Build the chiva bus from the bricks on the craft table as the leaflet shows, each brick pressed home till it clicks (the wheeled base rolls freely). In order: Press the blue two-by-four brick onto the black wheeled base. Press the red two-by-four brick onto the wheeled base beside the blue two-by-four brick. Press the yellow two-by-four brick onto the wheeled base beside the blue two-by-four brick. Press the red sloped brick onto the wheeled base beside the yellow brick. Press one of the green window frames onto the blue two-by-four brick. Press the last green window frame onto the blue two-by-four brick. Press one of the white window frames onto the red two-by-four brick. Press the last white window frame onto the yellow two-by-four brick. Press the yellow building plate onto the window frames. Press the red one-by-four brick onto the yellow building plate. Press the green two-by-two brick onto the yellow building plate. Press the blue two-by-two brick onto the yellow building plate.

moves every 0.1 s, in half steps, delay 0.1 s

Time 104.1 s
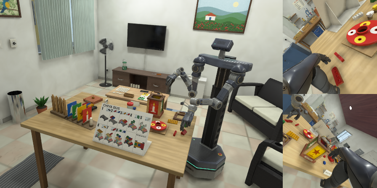C522 R591662749456588481451459423080t515499624i524595626m506595625r490540566l479539560e666687766 L611708610500600500559500581086t515504624i524403626m506403626r490460566l479461560e694674668

hold
hold
hold
L506512502t500498500i500502500m500502500
L508526502t500494501i500501500r500500499
L506530502t500498500i500502500r500500499
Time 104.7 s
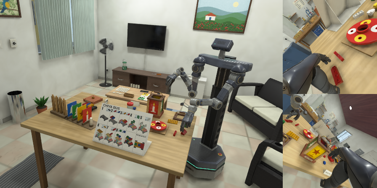C522 R590662749456588481451459423080t515499624i524595626m506595625r490540566l479539560e666687766 L612710610500600500558500581084t515503624i524404626m506404625r490460566l479461560e694674668

L504530501t500493501i500502500m500503500l500500499
L502526501t500502500i500501500m501500500r500500501l501500500
L502518501r500500501
L502508501m500499500
hold
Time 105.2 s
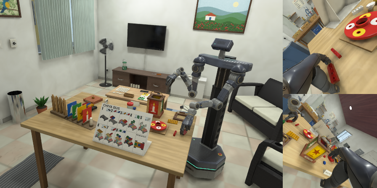C522 R590662749456588481451459423080t515499624i524595626m506595625r490540566l479539560e666687766 L612717610500600500558500581081t515501625i524406626m507405626r490460566l479461560e696675669

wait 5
L501498498
hold
hold
hold
Lt500497500i500503500m500505500
hold
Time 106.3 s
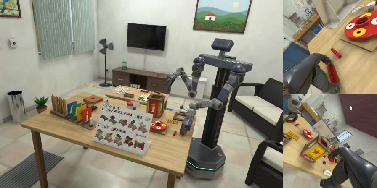C522 R590662749456588481451459423080t515499624i524595626m506595625r490540566l479539560e666687766 L612717609500600500558500581082t515502625i524405626m506405626r490460566l479461560e695675669

hold
Lt500497500i500503500m500505500
Lm500505500
Lt500498500i500503500m500505500
Lt500498500i500503500m500505500
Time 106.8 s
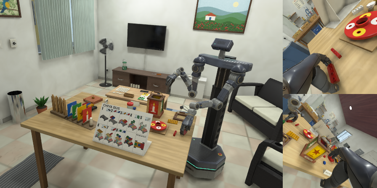C522 R590662749456588481451459423080t515499624i524595626m506595625r490540566l479539560e666687766 L612717609500600500558500581070t515497625i524410626m506413626r490460566l479461560e695675669

Lt500498500i500503500m500505500
Lt500498500i500503500m500505500
Lt500497500i500503500m500505500
Lt500501500i500503500m500502500
Lt499502500i500503500m500500499
Li500504500
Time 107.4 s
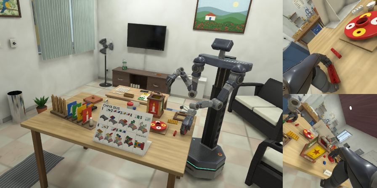C522 R590662749456588481451459423080t515499624i524595626m506595625r490540566l479539560e666687766 L612717609500600500558500581063t516496625i523415626m506419626r490460566l479461560e695675669

Lt500502500i500504500
Li500504499
Lt500502500i500505500
Li500505500
Lt500502499i500505500
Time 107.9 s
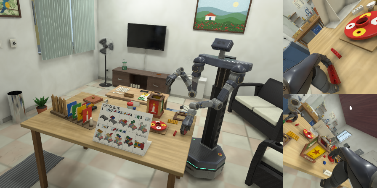C522 R590662749456588481451459423080t515499624i524595626m506595625r490540566l479539560e666687766 L612717609500600500558500581064t515499625i523421625m506419625r490460566l479461560e695675669

Lt500498500i500501499m500501500
Lt500487501i500504499m500505500r500500498l500500498
Lt501477501i499507499m500509499r500500497l500500497
Lt501476500i499511499m500510498
L502492501t502478499i499514498m500510498r500500497l501500497
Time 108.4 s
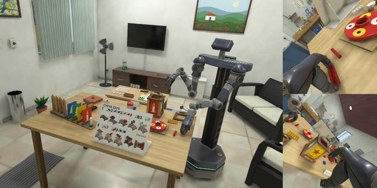C522 R590662749456588481451459423080t515499624i524595626m506595625r490540566l479539560e666687766 L612717609500600500558500581059t515496625i524422625m506422625r490460565l479461558e695675669

L502480501r500500497
L502464501l501499498
L502448501r500500497l500500498
L502454501
L502476501m500508498r500499497l500500498
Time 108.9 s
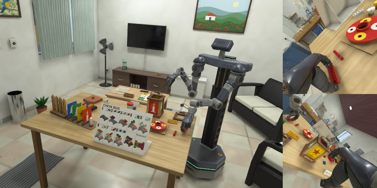C522 R590662749456588481451459423080t515499624i524595626m506595625r490540566l479539560e666687766 L612710609500600500558500581058t515496625i524423625m506423625r490460561l479460555e694674668

hold
hold
Lr500499498l500499499
Rm500499500
Rt500497500i498503500m499486497
Rt500493500i495507499m499461481 Lr499499499l500499499
